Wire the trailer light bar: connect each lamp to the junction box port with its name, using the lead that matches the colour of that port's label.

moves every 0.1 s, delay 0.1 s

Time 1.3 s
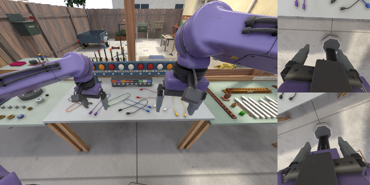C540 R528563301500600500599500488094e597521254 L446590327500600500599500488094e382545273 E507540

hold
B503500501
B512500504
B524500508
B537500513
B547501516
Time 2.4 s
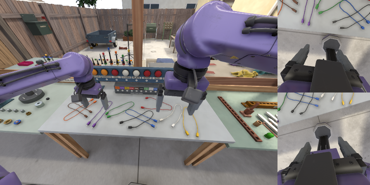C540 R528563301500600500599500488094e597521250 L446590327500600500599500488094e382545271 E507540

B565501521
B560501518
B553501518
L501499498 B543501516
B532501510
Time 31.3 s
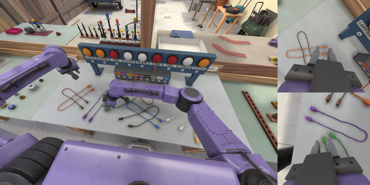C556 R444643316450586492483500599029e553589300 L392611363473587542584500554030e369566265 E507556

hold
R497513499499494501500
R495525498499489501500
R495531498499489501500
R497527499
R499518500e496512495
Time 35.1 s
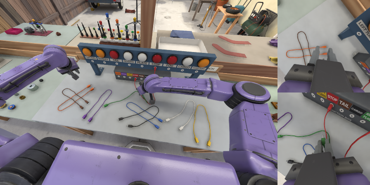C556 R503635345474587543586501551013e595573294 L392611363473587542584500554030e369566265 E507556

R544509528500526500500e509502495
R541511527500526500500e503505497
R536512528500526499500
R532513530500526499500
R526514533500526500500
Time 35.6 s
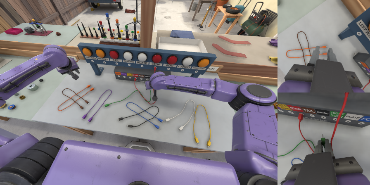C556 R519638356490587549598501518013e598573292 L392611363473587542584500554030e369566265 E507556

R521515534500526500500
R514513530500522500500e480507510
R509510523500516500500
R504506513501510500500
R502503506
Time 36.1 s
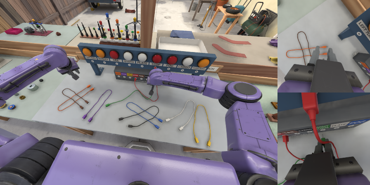C556 R526644368506587549599500488013e592575296 L392611363473587542584500554030e369566265 E507556

R501501502
R501500501500500500500
hold
R500500500
hold
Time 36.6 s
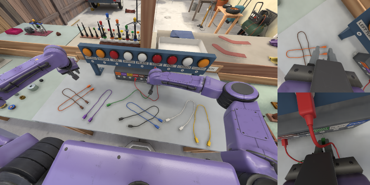C556 R527644369507587549599500486013e590575296 L392611363473587542584500554030e369566265 E507556

hold
R500500502501500500500
R501500506502500499500
R502500509
R502500510
R502500510
R502500510
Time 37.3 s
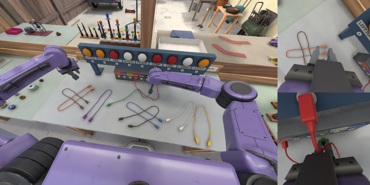C556 R527644371508586551599500485013e589575297 L392611363473587542584500554030e369566265 E507556

R502500513
R502500517499500500500
R502500517500500500500
R502500517502500500500
R502501515505500500500e501505499
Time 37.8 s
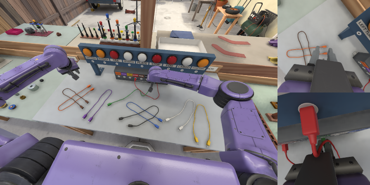C556 R527644375508586550599499485013e587576299 L392611364473586542584500554030e369566267 E507556

R502500512506500500500
R502500509503500500500
R501500505500500500500
R501500504498500501500
hold
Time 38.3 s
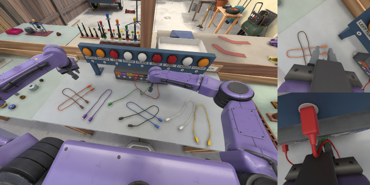C556 R527644375508585552599500485012e588576298 L392610364473586542584500554030e369566266 E507556

R500500504
hold
hold
R500500504499500500517
hold
hold
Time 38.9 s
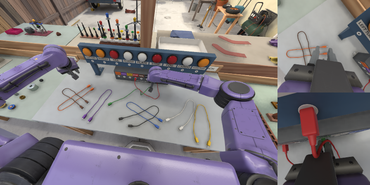C556 R527644375508586551599500485012e588576298 L392610364473587542584500554030e369566266 E507556

hold
R501498500
R500495495500496500500
R498491489499492500500
R494486480499486500500
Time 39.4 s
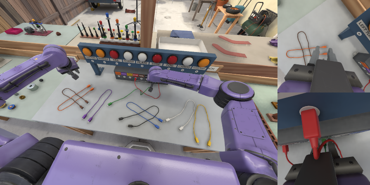C556 R527644375507585551599500486029e588575298 L392610364473587542584500554030e369566265 E507556

R489481471499480500500e525492488
R482479464499477500500e524493488
R477480462499475500500
R472481465499474500500
R468484468499474500500
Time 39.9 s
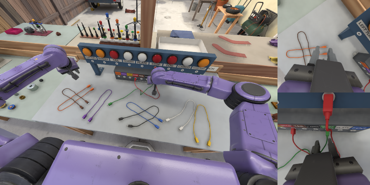C556 R523637365495586551599500511029e596573294 L392611364473587542584500554030e369566265 E507556

R463485473500474501500
R461487477500474500500e497501502
R458489480500474500500
R456491482499474500500
R453493482499474500500
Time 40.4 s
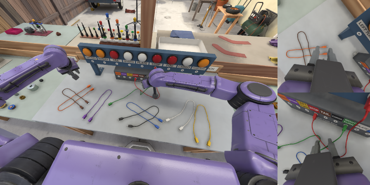C556 R509632354477586546589499545029e597572294 L392611363473587542584500554030e369566265 E507556

R451494480499475500500e480503510
R449496478500474500500e476506511
R448497476500474501500e474507511
R448500475500474501500e471509511
R448501475500474501500e470511510
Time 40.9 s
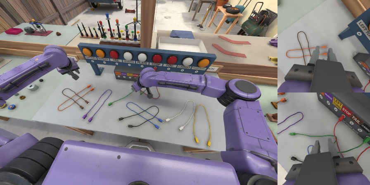C556 R490630346463586534568500573029e588573298 L392611363473587542584500554030e369566265 E507556

R449503476500475500500e469513509
R450505477500475500500
R452507479500475500500
R454508481500474500500
R458510482500474500500e466517503
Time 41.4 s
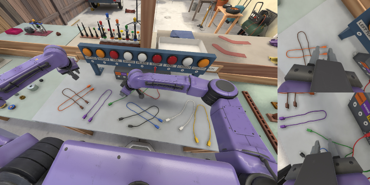C556 R470631336454587520539500592029e575577301 L392611363473587542584500554030e369566265 E507556

R461511484500474500500e466519501
R465513486500474501500e467522499
R469514488500474501500e467520498
R474516490500474500500e468519496
R478517492500475500500e469518495
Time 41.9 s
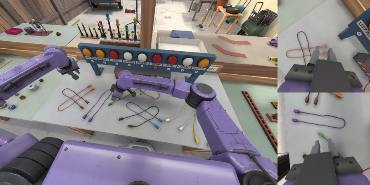C556 R454636330450587502505500600029e561584302 L392611363473587542584500554030e369566265 E507556

R485517495500477500500
R490516497500480501500
R495512498500486501500
R498507499501491500500
hold
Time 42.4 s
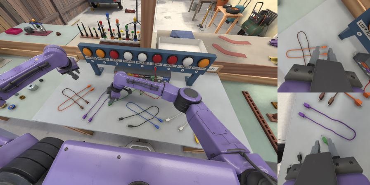C556 R448642328452586487475501597029e551590300 L392611363473587542584500554030e369566265 E507556

R500501500
R500500500500500500500
hold
hold
R497514501500500501506
R495527501
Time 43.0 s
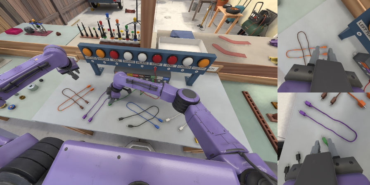C556 R448643328452587485471500596029e550590300 L392611363473587542584500554030e369566265 E507556

R495533501500500501500
R497528500e494517493
R498518500e496512495
R500511500
hold
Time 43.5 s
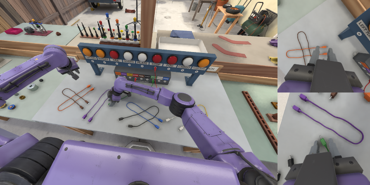C556 R446653328451586485471500596035e547595298 L392611363473587542584500554030e369566265 E507556

hold
hold
R500500500500500500465
hold
hold
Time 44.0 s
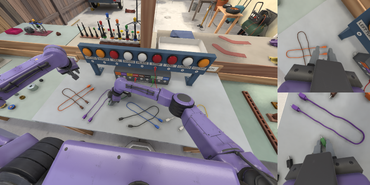C556 R446654328451586485471500596013e547596297 L392611363473587542584500554030e369566265 E507556

hold
hold
hold
R502492500500504500500
R504483500500509500500
R511471500500516500500
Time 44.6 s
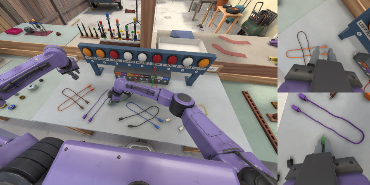C556 R447653328451586486473500596013e547596297 L392611363473587542584500554030e369566265 E507556

R520464499500521500500e539478510
R532460499499524500500
R543460500499525500500
R553463501499525500500e560470502
R561466502499525500500e564472496
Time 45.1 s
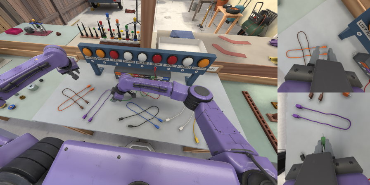C556 R457639329449586501502500600013e562587301 L392611363473587542584500554030e369566265 E507556

R566470502500525500500e565474490
R570473503500524500500e566474484
R572477504500523500500e563477479
R574480505499521499500e561480474
R574482506499521499500e558484470
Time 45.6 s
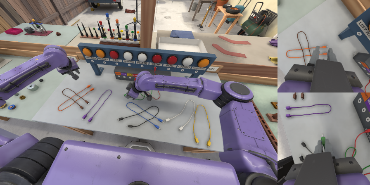C556 R483628330452586518534500594013e587577298 L392611363473587542584500554030e369566265 E507556

R575484506499520499500e555487465
R575486507499520499500e554490461
R576487508499519499500e549491458
R577488509500519499500e545491455
R577490509500519499500e541494453
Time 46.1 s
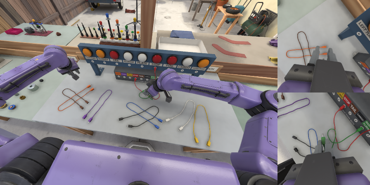C556 R512622333458586529558500581013e610572284 L392611363473587542584500554030e369566265 E507556

R577491510500520500500e536497452
R577491511499520500500e532499452
R577492512499520499500
R577493513499520499500
R577494515500520499500
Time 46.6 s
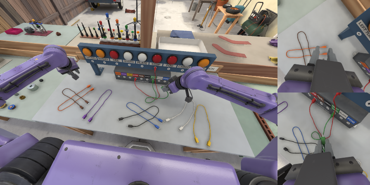C556 R542618337468586539578501563013e624570265 L392611363473587542584500554030e369566265 E507556

R577495517500521499500
R576496518500522499500
R575496520500523500500
R573496523500524500500e506504482
R571498525500525500500
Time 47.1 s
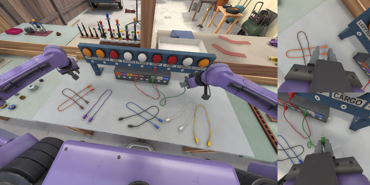C556 R571616344481586547593500538013e630569251 L392611363473587542584500554030e369566265 E507556

R565499528499526499500
R558499531500526499500
R547499534500526499500
R537500535500525499500
R524500530500522499500
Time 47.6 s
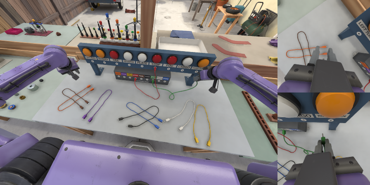C556 R595616356498587550600501504013e630570251 L392611363473587542584500554030e369566265 E507556

R514500524500516499500
R506500515501510500500
R502500507501505500500
hold
hold
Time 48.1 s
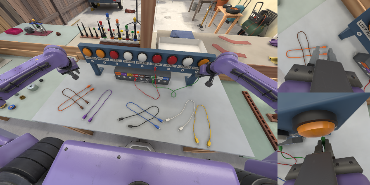C556 R600616363507587549599500486013e628569258 L392611363473587542584500554030e369566265 E507556

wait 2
R500499503
R501499506501500500500
R501499508
R501500509
R501500510501500499500
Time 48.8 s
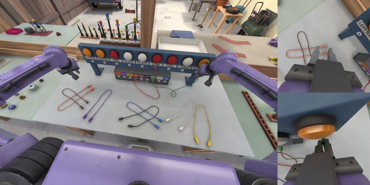C556 R600616365507586550599500485013e627568259 L392611363473587542584500554030e369566265 E507556

R502501511
hold
hold
R502501505501500500500
hold
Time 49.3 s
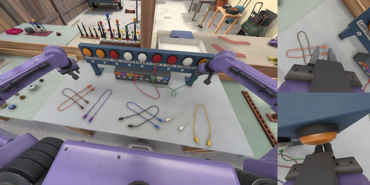C556 R600616368508586550599500486012e626568262 L392611364473587542584500554030e369566266 E507556

hold
hold
R502501510500500500500
R503500515e495502510
R503500517502500500500e495504511
R503501516504500499500
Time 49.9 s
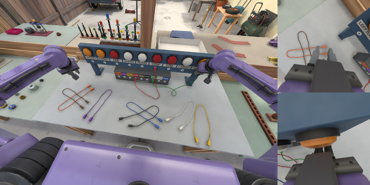C556 R600615369507587549599500486013e626568264 L392611364473586542584500554030e369566266 E507556

R503501515507500499500
R503501515508501499500
R502501515510500499500 L500503505
R502501515510500499500
R502501513506500499500
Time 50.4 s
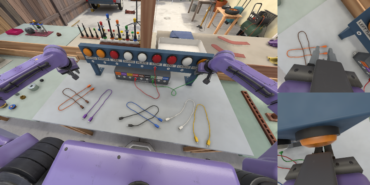C556 R600616370508585553599500486013e626569265 L392610364473586543584500554030e369566267 E507556

R502500510501500500500
R501500508497500500500
R501500506496500501500 L501503505
hold
hold
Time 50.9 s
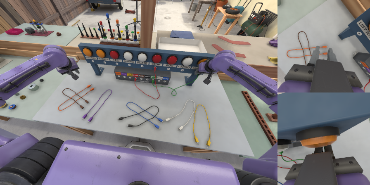C556 R601615369508586551599500486013e626569263 L392611364473586542584500554030e369566266 E507556

R500501506500500500500
hold
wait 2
R500501506500500500517
hold
hold
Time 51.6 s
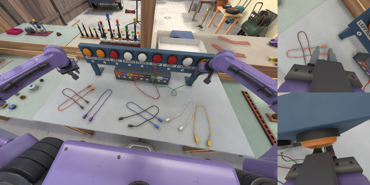C556 R600615370507586551599500486029e626569263 L392611364473587542584500554030e369566266 E507556

hold
R501500498500498500500
R501499494500494500500 L501500501
R500497490500487500500
R497495485500481500500 L500500500
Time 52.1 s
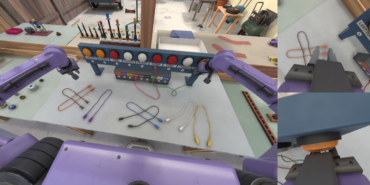C556 R601615369507586551599500488029e626569262 L392611363473587542584500554030e369566265 E507556

R495494481500476500500
R494494479500474500500
R493495479500473500500
R492496479499473500500
R491497478499473501500
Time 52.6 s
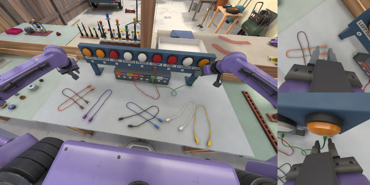C556 R599613362491586551598499518029e629569255 L392611364473587542584500554030e369566265 E507556

R490497478499473501500
R489498477500473501500
R488498476500473500500
R487499475500473500500
R485500474500472500500
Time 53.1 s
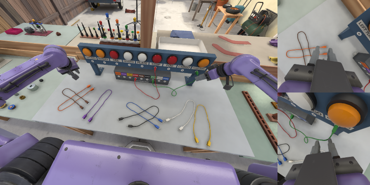C556 R595612354473586544585500552029e631570248 L392611364473587542584500554030e369566265 E507556

R484501473500472500500
R483501472500473500500e502504493
R483502472499473500500e502504494
R482502472499473500500e501504496
R481502473499473500500
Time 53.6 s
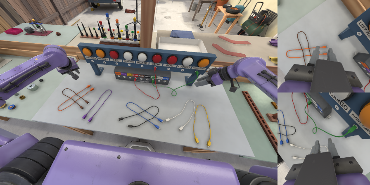C556 R589612343460586531561500579029e632571245 L392611363473587542584500554030e369566265 E507556

R481503475500473500500
R480504476500473500500
R480504477500473500500
R480505479500473500500
R480505480499472500500
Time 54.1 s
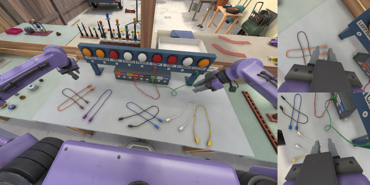C556 R581614333451586514528500596029e632571245 L392611364473587542584500554030e369566265 E507556

R479506481499472500500
R479506482499473500500
R478506482500473500500
R479507482500473500500
R478507481500473500500e495505516 Le500499500
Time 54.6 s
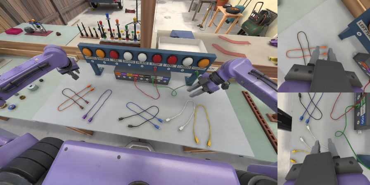C556 R573616325450586495491500600029e631572250 L392611363473587542584500554030e369566265 E507556

R478508482500473500500
R481506485500478501500
R488504490500485500500
hold
hold
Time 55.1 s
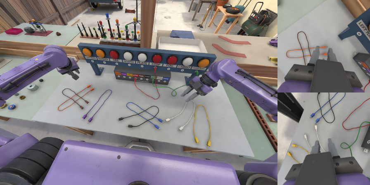C556 R566619319454586479459500591029e629573255 L392611363473587542584500554030e369566265 E507556

hold
hold
R493503495500492500500
R486506490500484500500
R480508485500477500500
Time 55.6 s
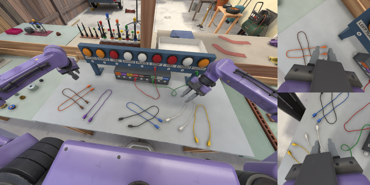C556 R564619318455586477454500589029e629573256 L392611364473587542584500554030e369566265 E507556

R479509484500474500500
R478509484500473500500
R479510485500473500500
R479510487500473500500e486506525
R480510488500473500500
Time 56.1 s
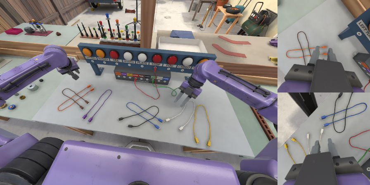C556 R556623312466586463426500567029e625574264 L392611363473587542584500554030e369566265 E507556

R480510490500473500500
R481510491500473500500
R481511492500473500500
R482511492500473500500
R482511492500473500500e479508524
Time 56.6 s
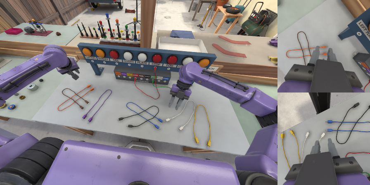C556 R548627308482586453407500536029e619575274 L392611363473587542584500554030e369566265 E507556

R483511493500473500500
R483511493500473500500
R484511493500473500500
R485512492500473500500
R486512492500473500500
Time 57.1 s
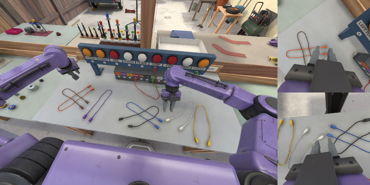C556 R542632305501586449400500499029e610578283 L392611363473587542584500554030e369566265 E507556

R487512492500473501500
R487512493500473501500
R488511493500473500500e480511513
R489511493500474500500e480511512
R491512493501474500500
